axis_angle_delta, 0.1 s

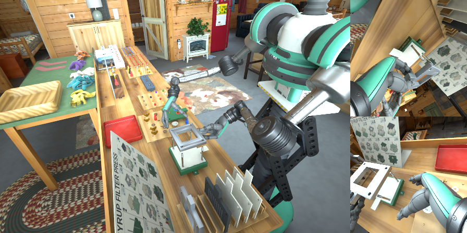R 474 -143 114, -41 61 -68, 91 33 -25, 96, tips 15 -12 123, 21 106 124, 4 106 125, -13 107 122, -28 104 102. L 370 0 139, 99 10 11, -10 -10 99, 9, tips 16 -33 124, 24 -57 125, 6 -56 125, -10 -43 56, -22 -42 51. Base. Camera 528 661 719, -5 -81 -58, -99 10 -5

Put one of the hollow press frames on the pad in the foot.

right position: 0.0 0.0 0.0; thumb: 0.0 0.0 0.0
left position: 0.0 0.1 -0.2; rotation: 0.28 -0.96 0.03 0.7; gripper: 0.0; thumb: 0.6 -5.2 -3.5; index: -0.6 2.8 -1.5; middle: -0.2 2.6 -1.6; ring: 0.0 0.0 0.0; little: 0.1 0.0 0.0
base: 0.0 0.0 0.0
